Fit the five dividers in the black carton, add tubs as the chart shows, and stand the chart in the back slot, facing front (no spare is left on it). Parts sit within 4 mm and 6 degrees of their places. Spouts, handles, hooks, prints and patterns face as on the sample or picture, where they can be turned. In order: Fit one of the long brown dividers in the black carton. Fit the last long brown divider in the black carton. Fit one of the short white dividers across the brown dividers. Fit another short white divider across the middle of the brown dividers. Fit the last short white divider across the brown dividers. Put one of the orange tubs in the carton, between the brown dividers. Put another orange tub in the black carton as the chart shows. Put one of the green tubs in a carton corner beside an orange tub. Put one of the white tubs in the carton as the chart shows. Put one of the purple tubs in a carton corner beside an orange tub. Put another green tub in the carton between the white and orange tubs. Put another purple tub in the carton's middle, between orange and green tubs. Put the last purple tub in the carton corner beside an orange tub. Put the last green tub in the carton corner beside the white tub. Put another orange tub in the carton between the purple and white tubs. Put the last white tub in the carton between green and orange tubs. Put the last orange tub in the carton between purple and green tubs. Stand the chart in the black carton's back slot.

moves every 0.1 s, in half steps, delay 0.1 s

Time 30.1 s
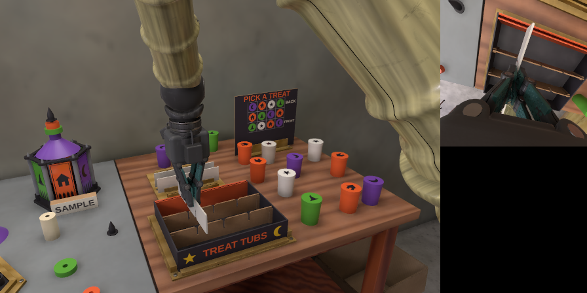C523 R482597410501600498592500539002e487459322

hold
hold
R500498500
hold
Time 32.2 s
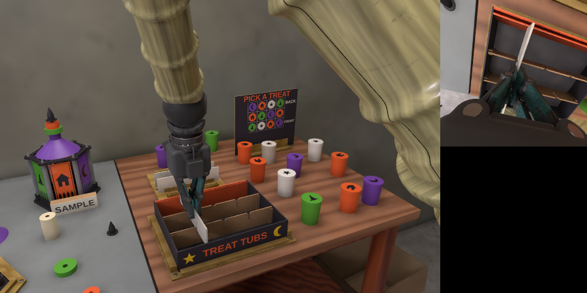C523 R482604410500600501592499540002e485461324

R500520500
R500518500502500501500
R500518500
R500520500
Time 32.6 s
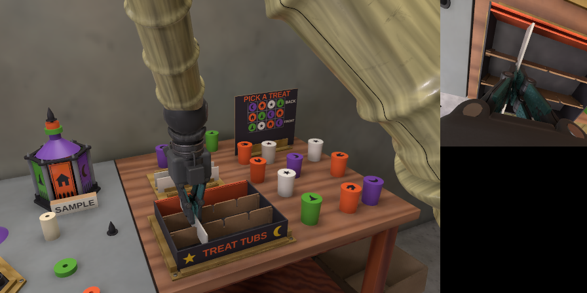C523 R482608410500600501592500540002e485462327

R500520500
R499520497
R500518500
R500518500
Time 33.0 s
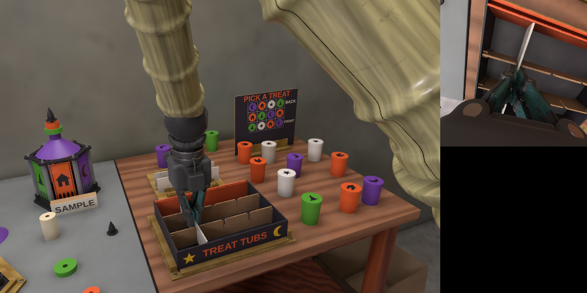C523 R482611410500600501592500540002e484463330

R500518500
R500516500
hold
hold
R500508500498500499512
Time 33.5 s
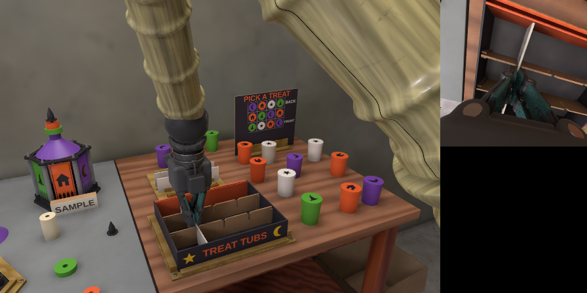C523 R482612410500600501592500540002e484463331

R500502500e496504495
Re495504497
R499492497
R499472497
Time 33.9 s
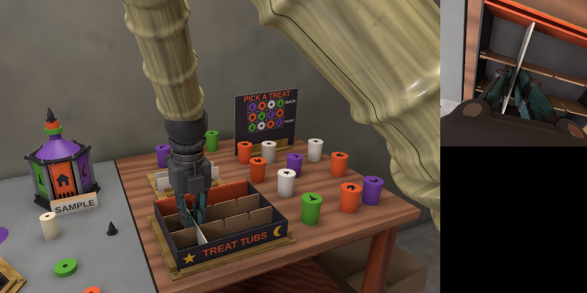C523 R482612410500600501592500539018e484464330

R501456503502502501500
R498450513500510500500e503492471
R496458527500522500500e492506480
R494476537500530500500e484516499
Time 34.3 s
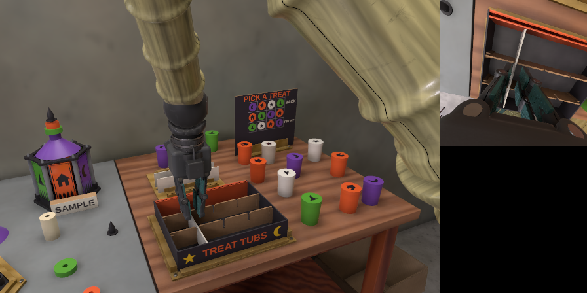C523 R481602413500600501595500532018e485462324

R495492543500534500500e478524511
R496496545500536500500e476528518
R495496543500538500500e477528520
R495496543500536500500e477526520
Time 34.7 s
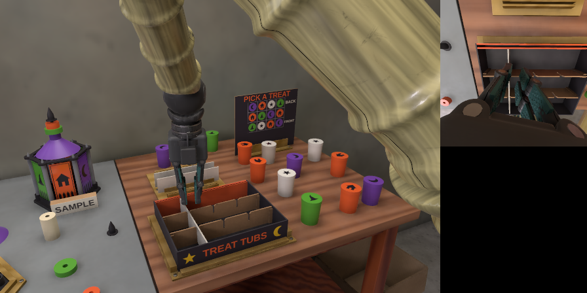C523 R480600422500600501600500504018e480468328

R494496544500536500500e478528521
R496496545500536500500e480528523
R494496544500536500500e481528521
R495496543502536501500e483526522
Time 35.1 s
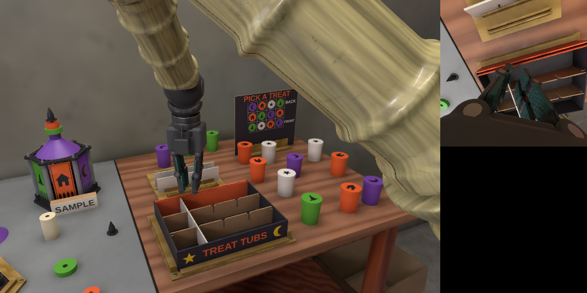C523 R479599432500600500597500477018e475474333

R497498544502538501500e483526525
R494496544500538500500e485526526
R494496544500536500500e485528526
R495496543500536500500e485528526
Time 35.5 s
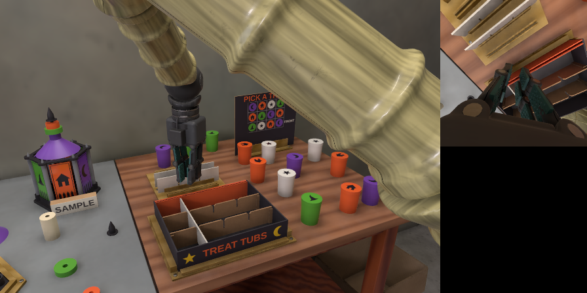C523 R478599442500600500587500450018e471480338

R497496544500536500500e486528527
R497496544500536500500e488528528
R495496543500536500500e489526527
R494496544502536501500e491526528
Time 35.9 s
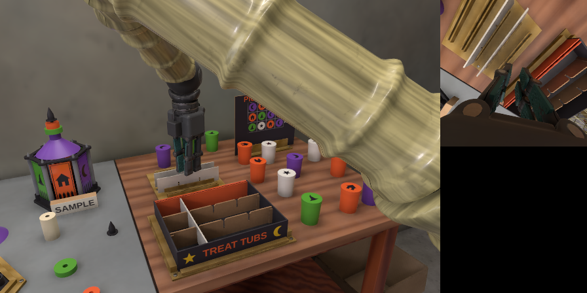C523 R477598452500600499569499428018e469486345

R495496543502536501500e491528528
R495496543500536500500
R496496541500534500500
R496498531500526500500
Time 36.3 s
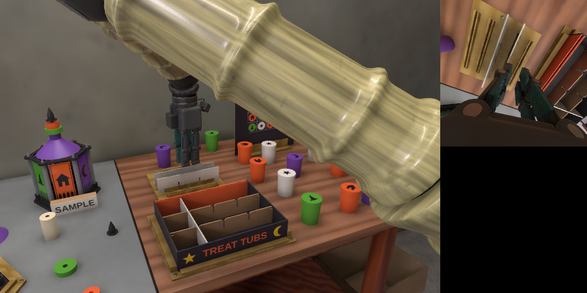C523 R476597462500600499547500412018e467492351

R498498521500518500500
R499498509
R499498502502502501500
hold
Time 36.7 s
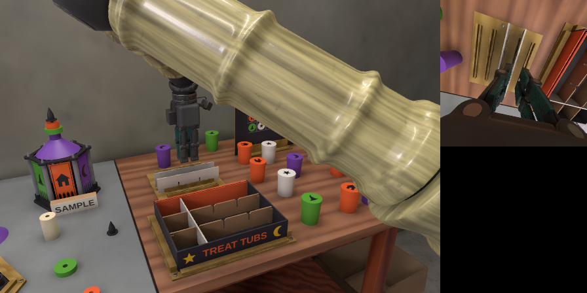C523 R476597465500600500539500408018e467493354

hold
hold
R502516501
R502534501e492520509
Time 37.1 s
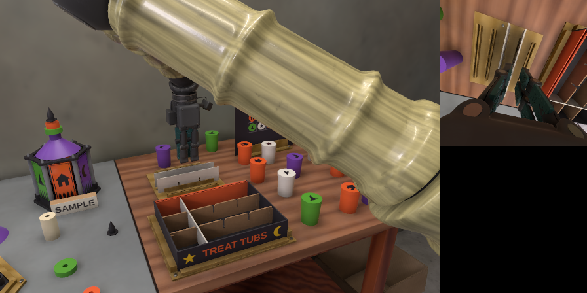C523 R476598465500600500539500408018e467494354

R502544501
R500544500
R500536500
R500530500
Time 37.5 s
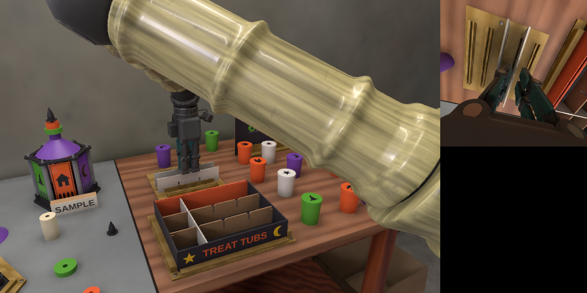C523 R476608465500600500540500408018e465498357

R499528497
R501524498
Re494512501
R500502500
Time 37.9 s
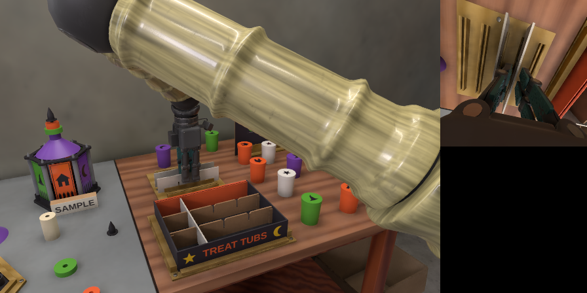C523 R476613465500600500539500408018e464501358

hold
R500498500500500500482
hold
hold
